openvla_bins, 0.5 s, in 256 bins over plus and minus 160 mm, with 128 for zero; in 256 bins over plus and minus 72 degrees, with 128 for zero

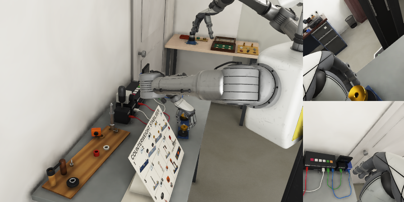R 256 -340 1440, -3 88 47, -59 -40 70, 104, tips 9 -10 133, 25 112 135, 7 113 135, -11 113 131. L 174 132 1489, -4 88 47, -93 -20 31, 31, tips 14 -25 134, 26 -72 135, 7 -72 135, -11 -46 60. Base. Camera 1703, 3 -88 -48

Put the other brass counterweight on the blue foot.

128 128 128 128 128 128 255 128 128 128 128 128 128 128 128 128 128 128 128 128 136 133 129 128 128 40 128 128 128 128 128 128 128 128 128 128 128 128 128 128 128
